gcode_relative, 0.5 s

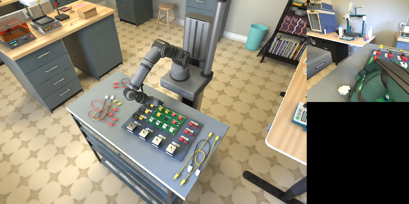R 388 54 903, -66 -6 -75, -10 99 0, 21, tips 12 16 105, 13 62 106, 5 37 62. Base. Camera 1009 553 1758, -51 -45 -73, -62 78 -5

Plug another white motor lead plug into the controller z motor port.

G91 G1 X-14.2 Y-1.0 Z-22.8 A0.0 B-1.5 C1.5 S20.3
